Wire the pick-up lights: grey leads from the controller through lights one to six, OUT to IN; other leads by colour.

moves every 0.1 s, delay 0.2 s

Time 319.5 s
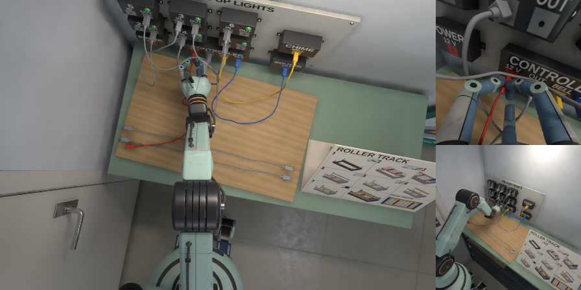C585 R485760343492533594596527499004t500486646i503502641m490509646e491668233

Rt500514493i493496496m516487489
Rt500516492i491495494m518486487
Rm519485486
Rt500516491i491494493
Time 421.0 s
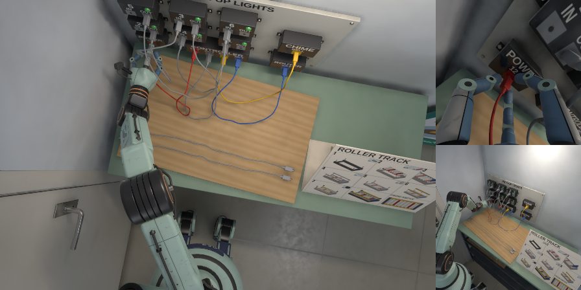C585 R448761350516525596597476491027t500478646i519511647m480511646e463680237

R499504491504498500500
R499503496
hold
hold
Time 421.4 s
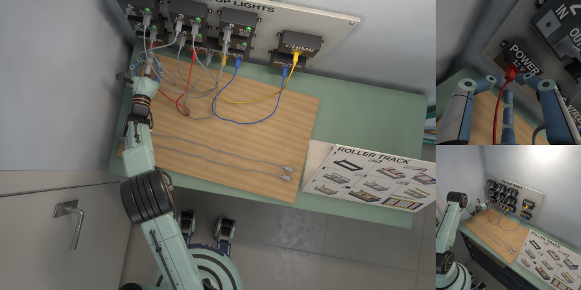C585 R447762346512519597597476493027t500478646i519511647m480511646e463681237

hold
R498498501498502499500t500505500i495497500m504498500
R496497502497504499500
R497498501498503500500t500505500
R499500500t500505500i495497499m504498500
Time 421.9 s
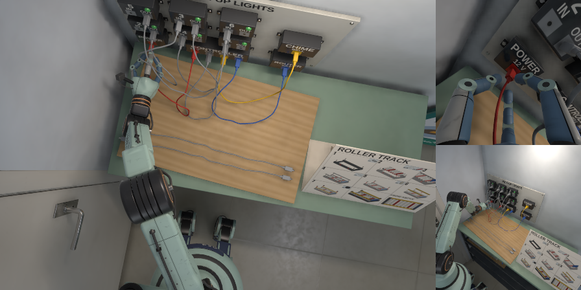C585 R447762346513520597597476492026t500479646i518510647m481511646e462681237

Rt500505500i495497499m504498500
Rt500505500i495497500
Rt500505500m504498500
Rm504498500
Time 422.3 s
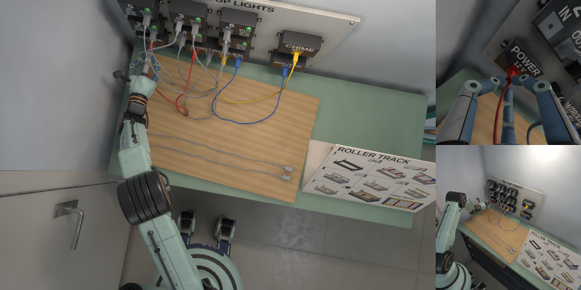C585 R446762346516522596596476490013t500486647i512507646m486508646e461680237

Rm504498500
Rt500503499i495497498m503498499
Rt500508496i490494494m508495495
Rt500510495i487493493m510494494
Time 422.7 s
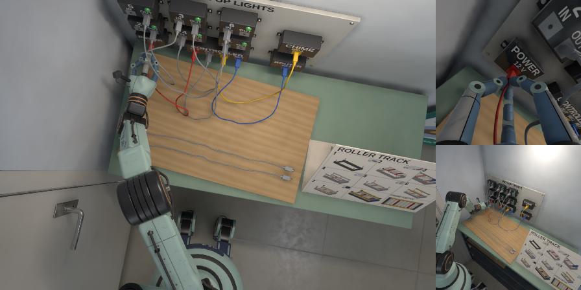C585 R446762346516522596596476490005t500490647i509505647m490506647e461680237

Rt500508496i489494494m509495495
Ri490494495m507496496
Rt500506497i491495495m506496496
R502499501t500505498i492495496m505497497
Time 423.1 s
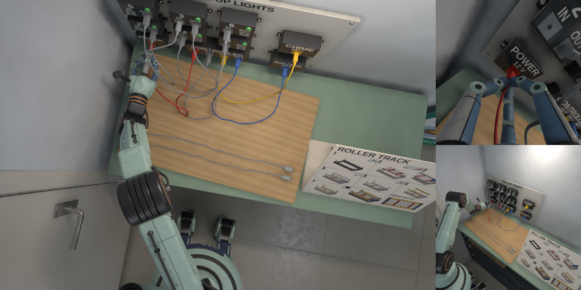C585 R446762346516521596596476490003t500491646i508505647m491506646e461680237

R503498501i493495496
R502499502
R501500503i493496496
R501500504
R502500505
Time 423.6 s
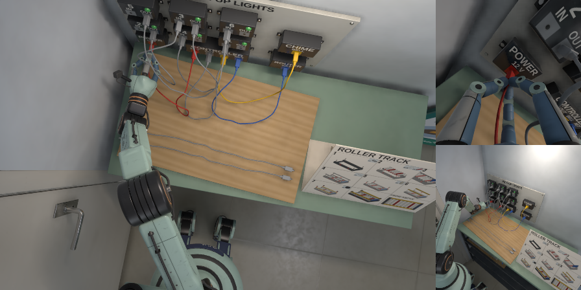C585 R447761346516521596596475490003t500491646i507504647m490506646e462680236

R502501506
R502501507
Rm507497497
Rt500506497i493495496m508497496
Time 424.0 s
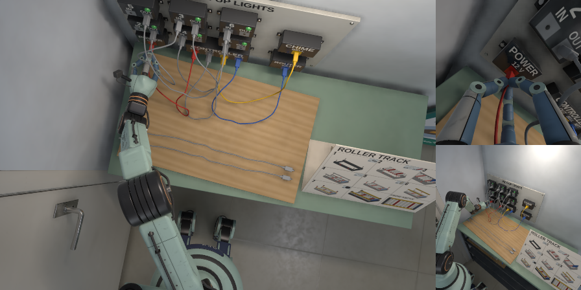C585 R447761347516521596596475490002t500491646i507504646m490505646e462680237

Rt500507497i492495496m509496496
hold
Rt500508496m510496495
R503500506t500507496
R504499506i493495496m509497496
R503499507t500506497i494496497
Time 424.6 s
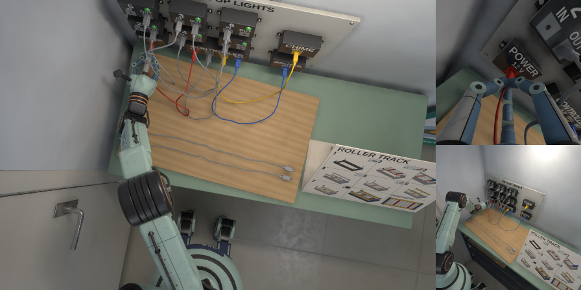C585 R447761347516521596596475490002t500491647i506504645m489505646e462680237

R503500508t500507497i492495496m510496496
R503501509t500509495i490494494m512495494
R503501510
R503501511
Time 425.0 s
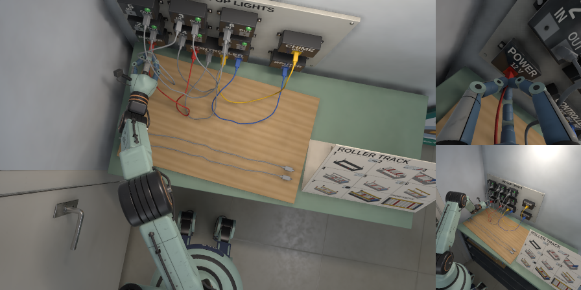C585 R447761347515522596596475490002t500491646i505503645m489505646e462680237

R503501512t500510495i490494494
Rt500511495i489493494m514494493
Rt500512494i487492492m516493492
Rt500513493m516493491
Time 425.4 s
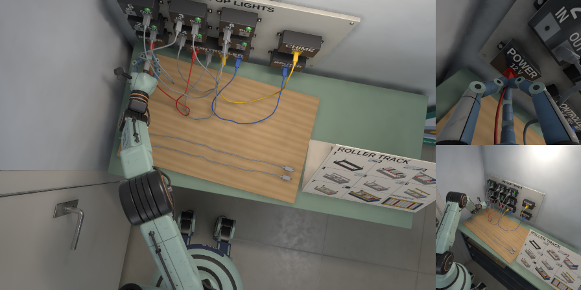C585 R448760348516522596596475490002t500491646i505503645m489504646e462681237

Rt500512494m515493492
Rt500511494i488493492m514494492
hold
R502502508i489493493m513494493
R501501503m514494493
R500500499t500512494i487492492m516493492
R500500498
Rm515493492
Rt500507496i493496495m509496495
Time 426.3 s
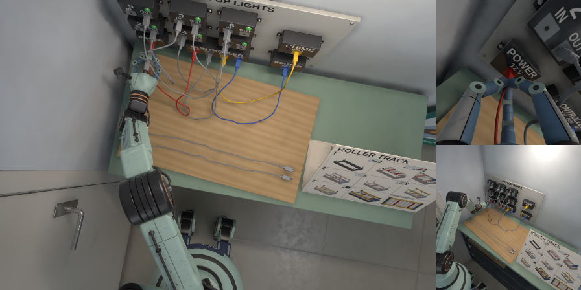C585 R448760348516522596596476490001t500492646i505503645m489505646e462680237

Rt500506497i494497496m508497496
Rt500505498i495497497m507498497
Rt500501499i499499499m504499498
Rt500494499i507504500m497503499
R500498497t500489500i512507501m493505500
R499495493t500489500i513508501
R498492486i509505501m494504501
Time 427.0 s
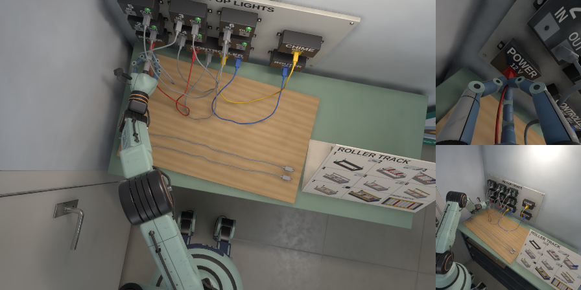C585 R448760348516522596596476490006t500488646i508504645m488506646e462680237

R497491480
R496490474i501500500m499501500
R495491469499502500500
R494493464498506499500
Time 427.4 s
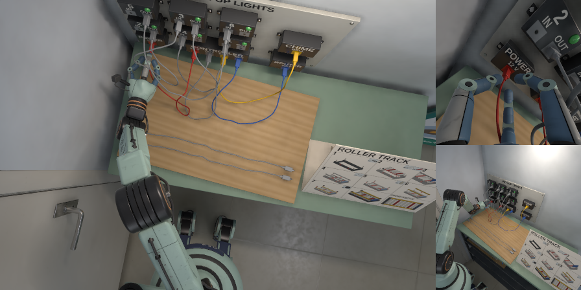C585 R447757342516522596596476490026t500479646i518510646m482511646e462675234

R494496461498510499500
R496498456497514499500
R499499452496516499500
R506500452495518499500
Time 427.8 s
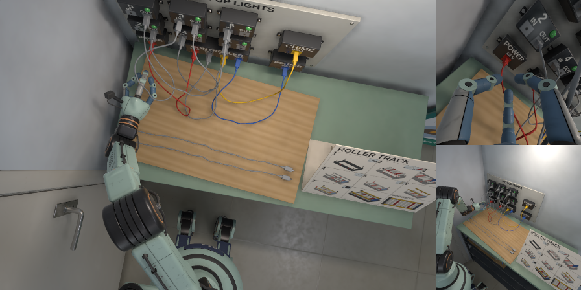C585 R445754324525524594595474481026t500479646i518510646m482511646e459668227

R514501456495519499500
R525502461495519500500
R533504467495518500500
R540505473495518500500
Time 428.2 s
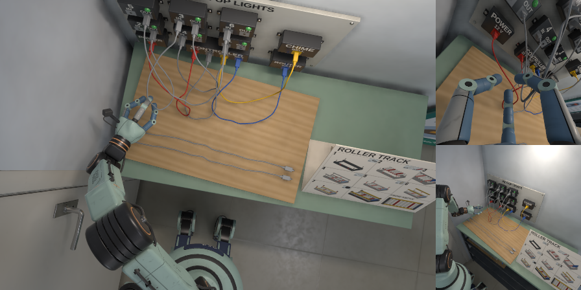C585 R450754304548529583587471459026t500479646i518510646m482511646e453663219

R545507477496518500500
R547507480496517500500
R547506481496517501500
R548506481496517502500
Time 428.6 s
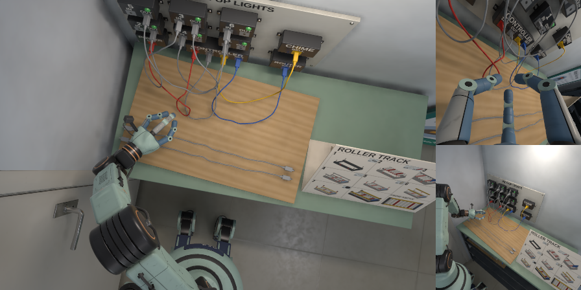C585 R468756292567534566574468441026t500479646i518510646m482511646e456660218

R548507481496516502500
R547506481496516501500
R546505482496516501500
R547506482496516502500
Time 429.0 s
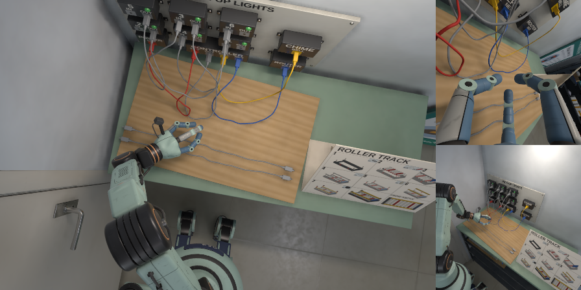C585 R489759283580539546559466427026t500479646i518510646m482511646e463659220

R547506482497516503500
R547506481497516503500
R547506481497515502500
R547505482497516502500
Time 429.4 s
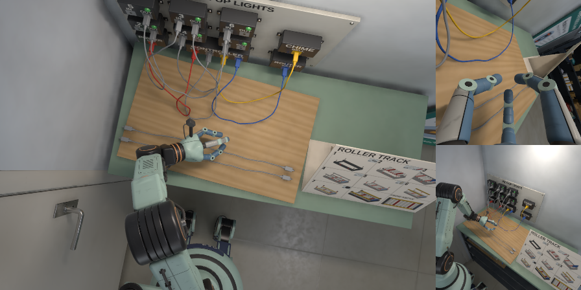C585 R510762275587543524541464416026t500479646i518510646m482511646e472658222

R547505482498516503500
R547506482498515503500
R547506482498515503500
R546507482498515503500
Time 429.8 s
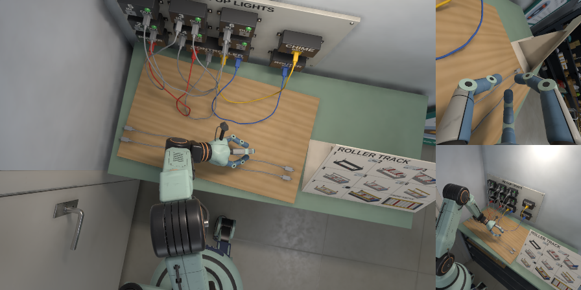C585 R531765266588548501522462410026t500479646i518510646m482511646e483658224

R546508483498515503500
R540512486498514503500
R532517490499512503500
R523518494500510503500
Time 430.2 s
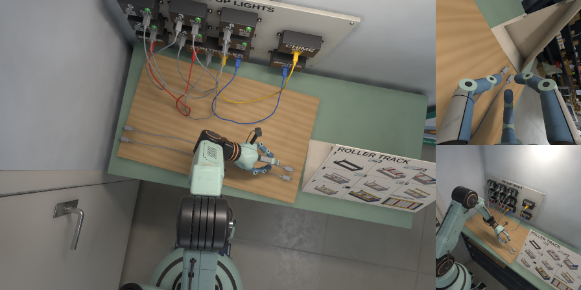C585 R549768258584551482505459409026t500479646i518510646m482511646e494660226

R515515498500507502500
R507509499
R502503499500501500500
hold
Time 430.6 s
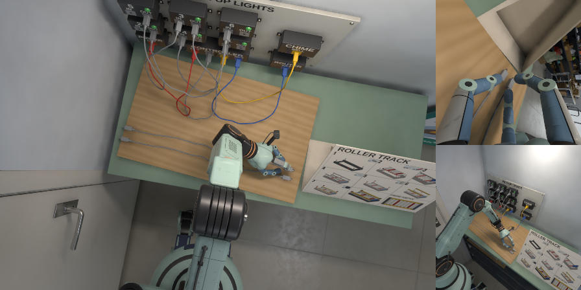C585 R560775255578554468492458410026t500479646i518510646m482511646e502666230

hold
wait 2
R499500501
hold
hold
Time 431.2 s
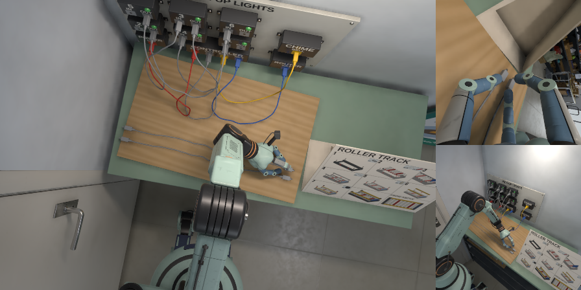C585 R561776254578554468492458409026t500479646i518510646m482511646e503667230

R500499500
hold
hold
R507504497
R514509495
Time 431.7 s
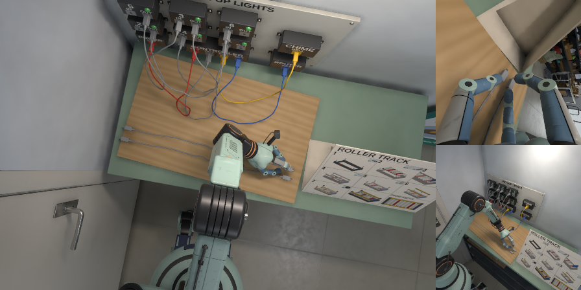C585 R560775255578554468492458409026t500479646i518510646m482511646e503667230

R515511495
R512511496
R507510497500499500500
R503508499
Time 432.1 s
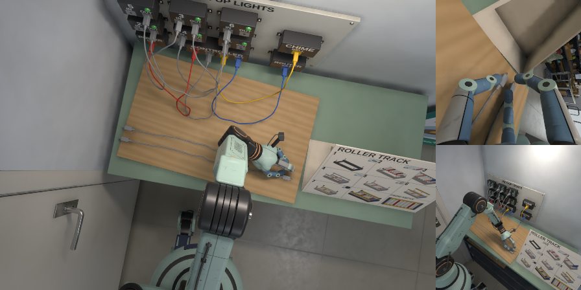C585 R564778253578554468492458410026t500479646i518510646m482511646e506668231

hold
R501502500
hold
hold
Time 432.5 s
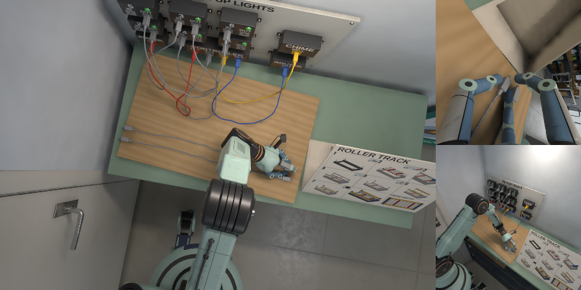C585 R567782252578554468492458409025t500479646i518510646m482511646e507670232

hold
Rt500499501m499500501
hold
Rm499499501
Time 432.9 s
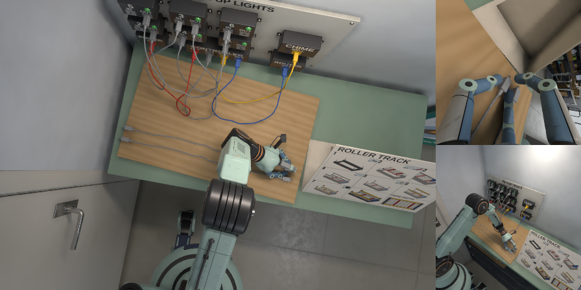C585 R567782252578554469492458409025t500480646i518510646m482511646e507671232

hold
Rt500502501i497499500m502497500
Rt500504500i496498500m504497500
Rt500505500m505497500
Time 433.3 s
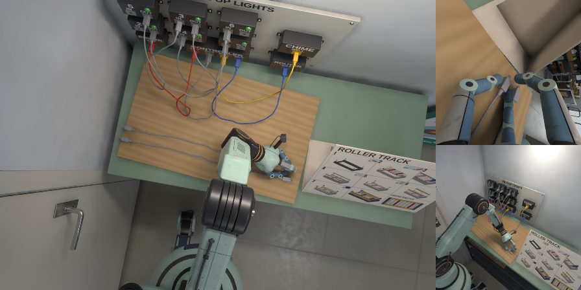C585 R567782252578554468492458409025t500480646i518510646m482511647e507670232

Rt500506500i496498500m505497500
Rt500501500i496498500m501499500
Rt500502499i498499499m503497498
Rt500508495i491495495m512492493
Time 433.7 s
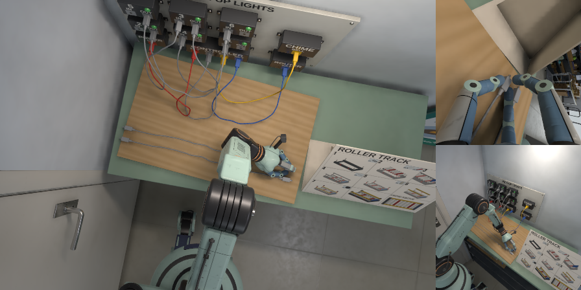C585 R567782252578554468492458409016t500484647i514508646m486509648e507671232

Rt500515492i485491490m519488488
Rt500518491i482490488m521486486
R498496500i488493491m517485487
R495491501t500515492i493496496m515484488
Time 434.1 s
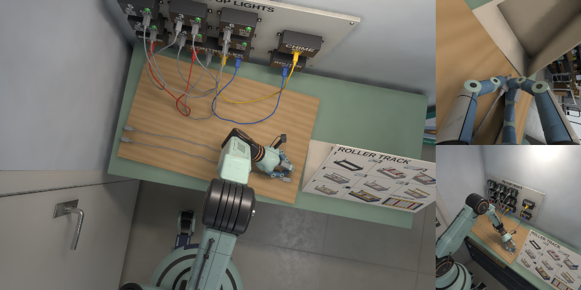C585 R567782252578554468492458409006t500486646i505503641m490510646e507671232

R491484503t500511494i499500500m511486492
R487479505499498500500
R482475506498493500500m510485492
R478472508497488500500
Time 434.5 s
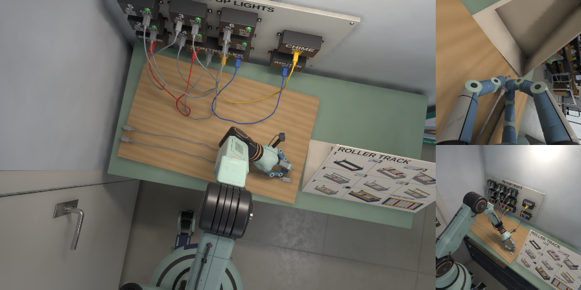C585 R564777253578554469493458409004t500486646i503502640m490510646e506668231

R474468511497485499500
R472467511497483499500m510484491
R471468511496483498500
R471467512496483498500
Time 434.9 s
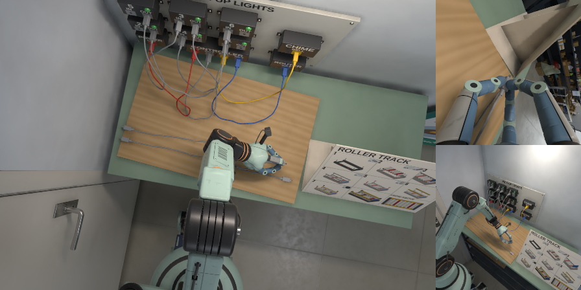C585 R556766257582553480507455411005t500486646i503502641m490509646e498658224

R472467512497483498500t500513493i498499499m511483490
R473468512497483498500t500514493m511482490
R473468512497483498500
R473468513497482498500i497499499m512481489
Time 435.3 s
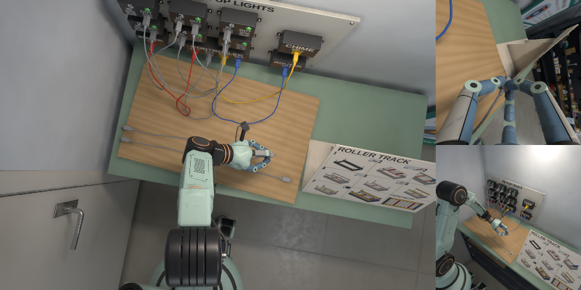C585 R542749263587550502531450419005t500486646i503502640m489509646e491648212

R474471515497482497500t500515492
R476474518497483497500m513481488
R480479521498483497500t500516492
R482482524498482497500t500516491m514480487
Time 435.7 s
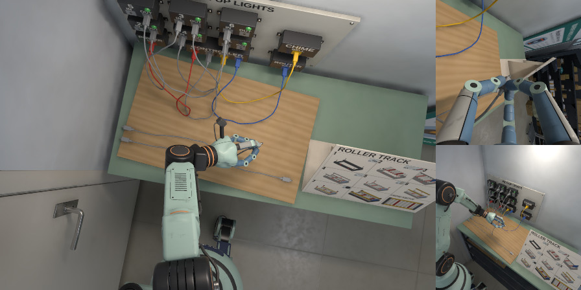C585 R530736270585547523549445433004t500486646i502501641m489508646e487641200

R485487527498482497500t500518490i496498497m515480486
R487490530498482497500m515479486
R490495534499482497500t500517491
R492498536499482497500
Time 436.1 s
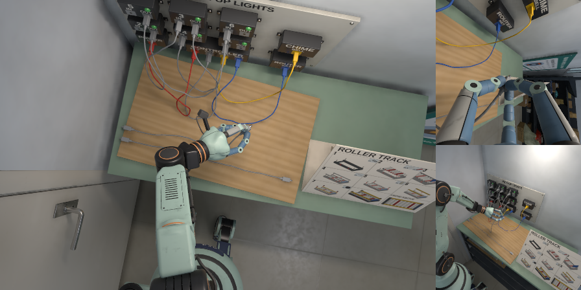C585 R523729280579545541561441447004t500486646i502501641m489508646e486639195

R494502540499482497500i498499499
R497505542499482497500
R498507543500482496500
R498508543500482496500
